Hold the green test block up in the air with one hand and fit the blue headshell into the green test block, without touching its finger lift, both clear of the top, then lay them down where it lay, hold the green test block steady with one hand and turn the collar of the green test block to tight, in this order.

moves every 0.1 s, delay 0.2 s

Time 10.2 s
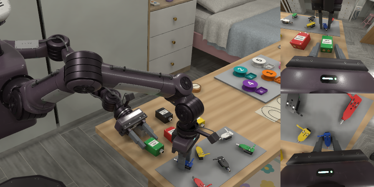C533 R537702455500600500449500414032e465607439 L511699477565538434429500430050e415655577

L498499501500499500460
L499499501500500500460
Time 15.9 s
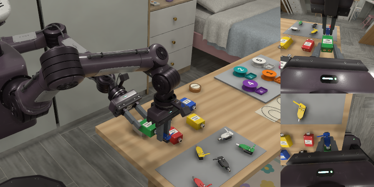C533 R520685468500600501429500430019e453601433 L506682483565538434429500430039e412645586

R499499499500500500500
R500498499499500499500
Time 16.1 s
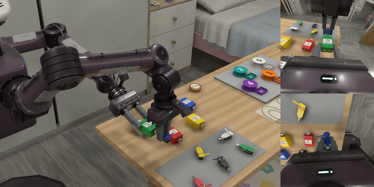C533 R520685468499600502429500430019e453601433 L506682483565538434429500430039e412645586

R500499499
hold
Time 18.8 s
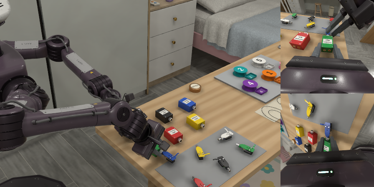C533 R519696465542581542453558434021e423623403 L511699477565538434429500430039e415655577

hold
hold
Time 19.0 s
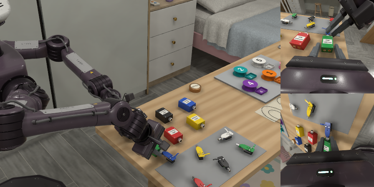C533 R519696465542581542453558434021e423623403 L511699477565538434429500430049e415655577

hold
R500502501499501501500 L498499500500500500495
R502506502498501502500
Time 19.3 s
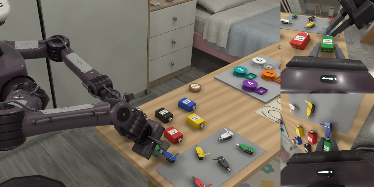C533 R519696465542581542453558434021e423623403 L511699477565538434429500430047e415655577

R503508504498500502500 L499499501500500500495
R502508505498500502500
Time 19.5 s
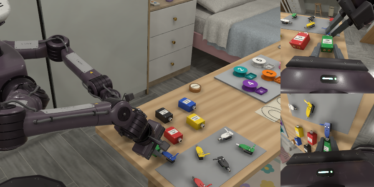C533 R520697465541582540451557434021e424623403 L511699477565538434428500430042e415655577

R500506505 L499499500500500500495
R499503504 L499499500
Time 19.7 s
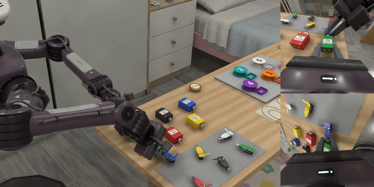C533 R521699466540583539451555433021e427623403 L511699477565538434428500430040e415655577

hold
R498501502
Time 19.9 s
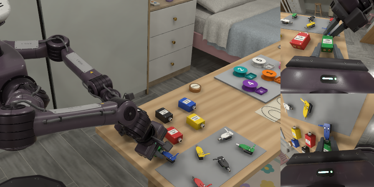C533 R521700467539583538450555433021e429623404 L511699477565538434429500430040e415655577

R498501502500499501495
hold
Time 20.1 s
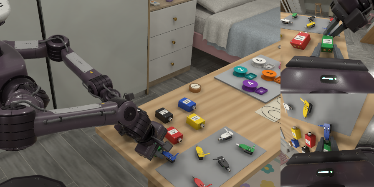C533 R521700467540583538450555433021e429623404 L511699477565538434429500430040e415655578

hold
hold
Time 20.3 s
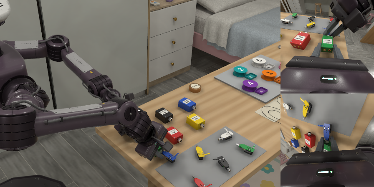C533 R521701467539584538450554433021e430623404 L511699477565538434429500430040e415655578

R498500501500500500495
hold
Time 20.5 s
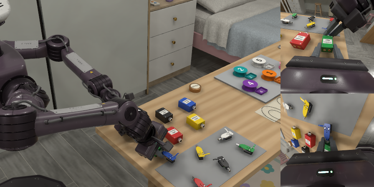C533 R521701467539584539450554433016e430623404 L511699477565538434429500430040e415655578

R498500501499500501495
R497500501496500504500
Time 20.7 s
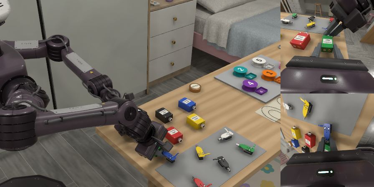C533 R521701467539584538450555433015e430623404 L511699477565538434429500430040e415655578

R497500501493501508500 L499500499
R497500501491502512500
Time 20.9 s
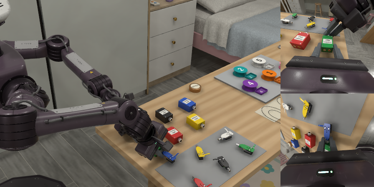C533 R521701467538585537449553433015e430623404 L511699477565538434429500430040e415655578

R497500500489502514500 L499500500500500500500
R498500500488503515500
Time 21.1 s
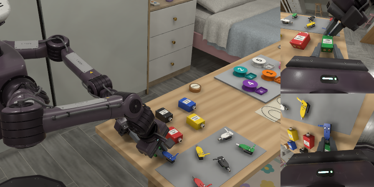C533 R521701467535588533446547431015e434623405 L511699477565538434429500430040e415655578

R498500500488504514500
R498500500489504513505
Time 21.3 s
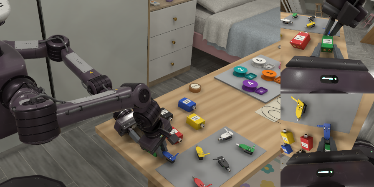C533 R521701467523595522439532428014e441622408 L510699477566538434429500429040e415655578

R497500499490504512500e530493525 L499500500
R497500499489505511500e524476534
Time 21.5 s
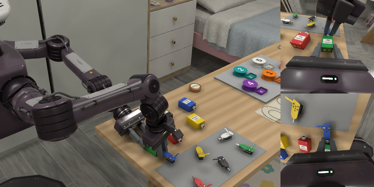C533 R521701467516598515435522428014e450623412 L511699477566538435429500429040e415655577

R497499499488505512500e522465546
R498499500487504512500e521465556
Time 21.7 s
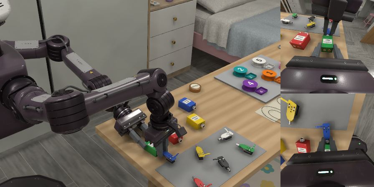C533 R520701467505600505430507429014e457622417 L511699477565538434429500430040e415655577

R498499500487504512500e520471562
R498499500486505512500
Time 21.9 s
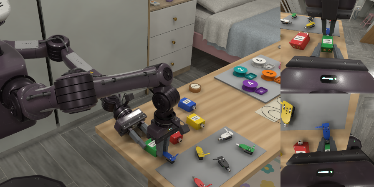C533 R520701466495600496427494431014e461614427 L511699477565538434428500430040e415655577

R498499500486505512500
R498499500487505511500
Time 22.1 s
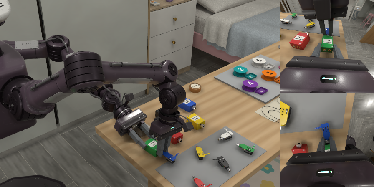C533 R520701466486598486427480435014e465607440 L511699477565537434428500430040e415655577

R498499500488504509500
R498499501491503506510
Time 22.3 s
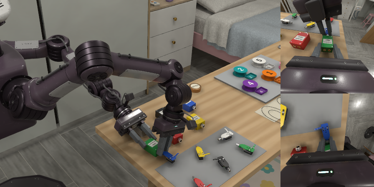C533 R520701466476594477427467440015e470606452 L511699477565538434429500430040e415655577

R498499501496502503505
hold
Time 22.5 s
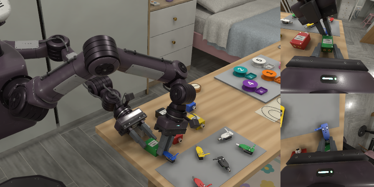C533 R520701466470590469429457445015e473607463 L511699477565538434429500430040e415655578

hold
hold
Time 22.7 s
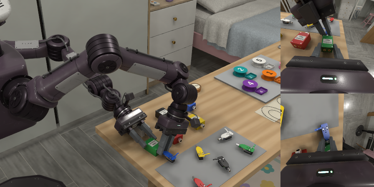C533 R520701466468589468429455446018e475608468 L511699477565538434429500430040e415655578

hold
R498498500502500498500
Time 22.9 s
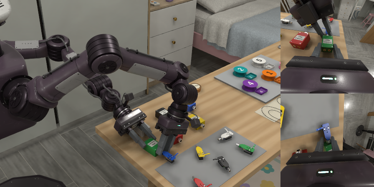C533 R520701466468589468429455446020e475609468 L510699477565538434429500430040e415655578

R498498500506499495500
R498498500510498492500
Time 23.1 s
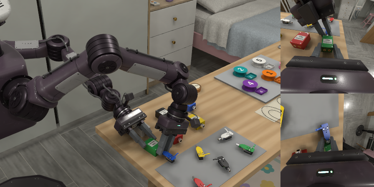C533 R520701466468589468429455446020e475609468 L510699477565538434429500430040e415655578

R498499499513496490500
R499499500514496488500
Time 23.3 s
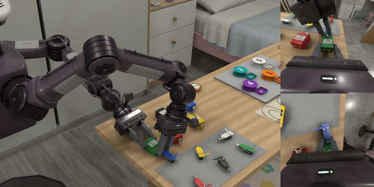C533 R520701467473592472428461443019e473607463 L510699477565538434428500430040e415655578

R499499500514496487500
R500499501514495486500e476508450
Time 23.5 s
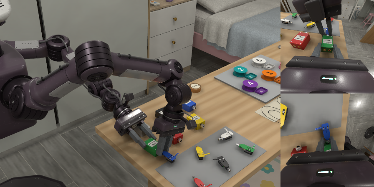C533 R520701466481596481427473437020e470606452 L510699477565538434428500430040e415655578

R500499501514495486500
R500499501513496487500
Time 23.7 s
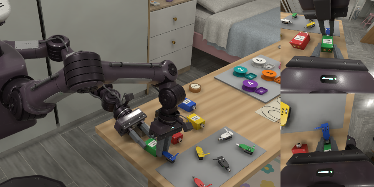C533 R520701466491599491427488433020e465607440 L511699477565538434429500430040e415655577

R500499501513496487500
R500499502513495486500
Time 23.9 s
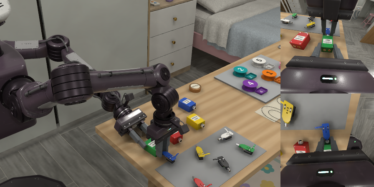C533 R520701467502600501429502430020e459610429 L511699477565538434429500430040e415655577

R499499502512495486500
R499498502512495486500
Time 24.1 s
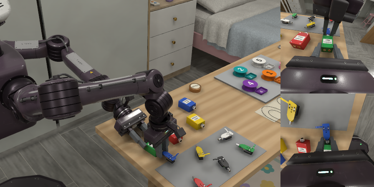C533 R520701467511599512432516428020e453614420 L511699477565538434429500430040e415655577

R499498502513496485500
R498497501512496486500
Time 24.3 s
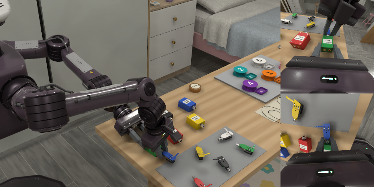C533 R521701467521595521437530428020e446617413 L511699477565538434429500430040e415655578

R498497501510497489500
R498497501507498492495
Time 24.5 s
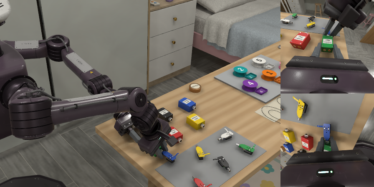C533 R521701467531590530443543430020e438619408 L510699477565537434429500430040e415655578

hold
R498498501501499499500
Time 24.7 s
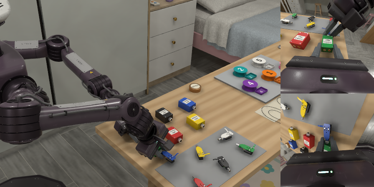C533 R521701467538585537448552432019e432620406 L510699477565537434429500430040e415655578

hold
hold
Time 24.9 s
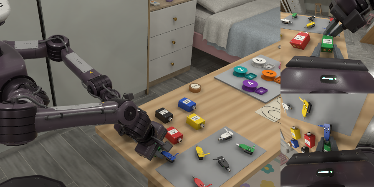C533 R521701467539584538450554433019e430621405 L510699477565537434429500430040e415655578

R498498500500499501495
hold
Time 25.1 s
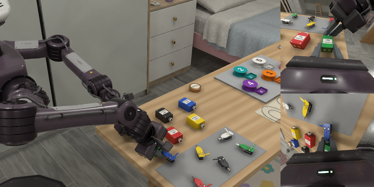C533 R521701468540584538450555433016e430621405 L510699477565538434429500430040e415655578

R498499500500500500495
R497499500498500502500
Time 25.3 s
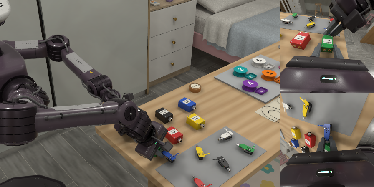C533 R521701468539584539450554433015e430621405 L510699477565537434429500430040e415655578

R497499500495500506500
R498499500492501510500
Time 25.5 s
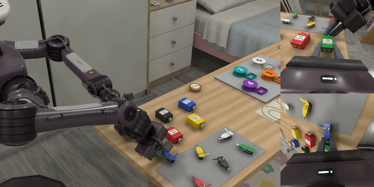C533 R521701468539584538449554433015e430621405 L510699477565537434429500430040e415655578

R498500500489502513500
R497500500488503514500e536494518
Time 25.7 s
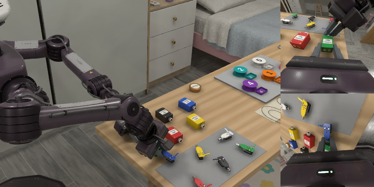C533 R521701467535587534446548431015e432620406 L510699477565537434429500430040e415655578

R498500499488504515500
R498499499487505515500
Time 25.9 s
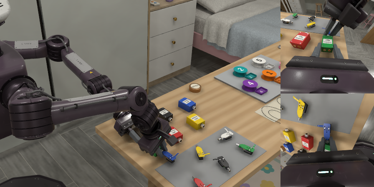C533 R521701467528592528442540429014e438619408 L510699477566538435429500429040e415655578

R498499499487505514505
R497499499487505513500e532483538
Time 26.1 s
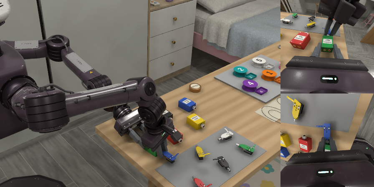C533 R521701467516597516435523428014e446618413 L511699477565538435429500429040e415655577

R497499499487505513500e527473548
R498499500487505513500
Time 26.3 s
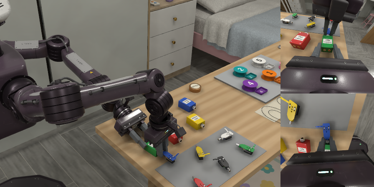C533 R520701467506600506430508429014e454616419 L511699477565538434429500430040e415655577

R498499500487505513500
R498499500486505512500
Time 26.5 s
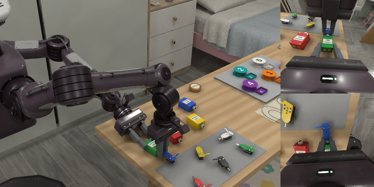C533 R520701466496600496428494431014e460610429 L511699477565538434429500430040e415655577

R498499500486505512500 L499500500
R498499500487505511500
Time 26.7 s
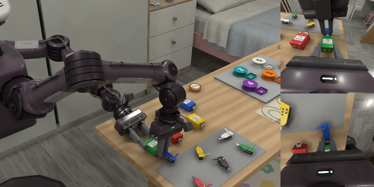C533 R520701466486598486427480435014e465607440 L511699477565538434429500430040e415655577

R498499500489504509500
R498499501492503506500
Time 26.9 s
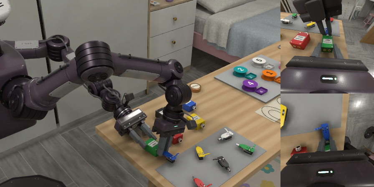C533 R520701466476594476427466440014e470606452 L511699477565538434429500430040e415655577

R498499501496502503500
hold
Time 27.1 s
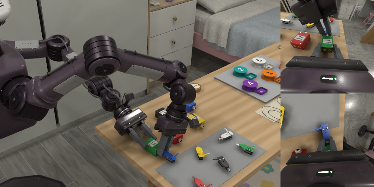C533 R520701466470590470429457445015e473607463 L511699477565538434429500430040e415655577

hold
R498499500500501500510
